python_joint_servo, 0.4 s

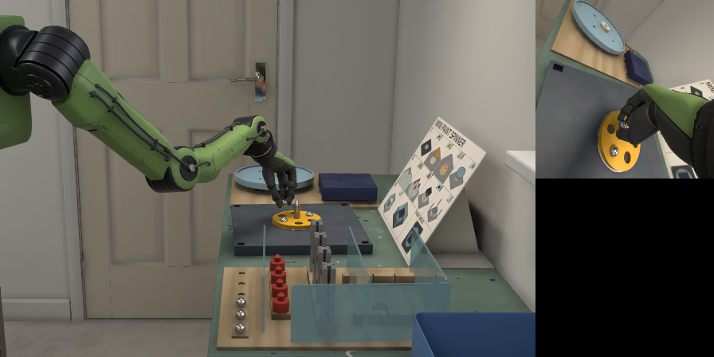R joints 39 16 63 -66 -2, 676 -359 80, -4 -24 -97, 99 -15 0, 13, tips 15 33 124, 24 61 126, 6 61 126, -11 42 57. Torso joints 710. Base. Camera -974 -1027 627, 89 38 -27, 40 -92 1
arm.servo_j([0.682, 0.288, 1.096, -1.148, -0.037])
arm.gripper.move(0.013)
arm.move_thumb(0.015, 0.033, 0.124)
arm.move_index(0.024, 0.061, 0.126)
arm.move_middle(0.006, 0.061, 0.126)
arm.move_ring(-0.011, 0.042, 0.057)
torso.move(0.710)
base.move(0.000, 0.000, 0.000)

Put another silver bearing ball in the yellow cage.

arm.servo_j([0.674, 0.283, 1.075, -1.118, -0.036])
arm.gripper.move(0.000)
arm.move_thumb(0.016, 0.040, 0.122)
arm.move_index(0.023, 0.057, 0.125)
arm.move_middle(0.006, 0.057, 0.124)
arm.move_ring(-0.010, 0.042, 0.058)
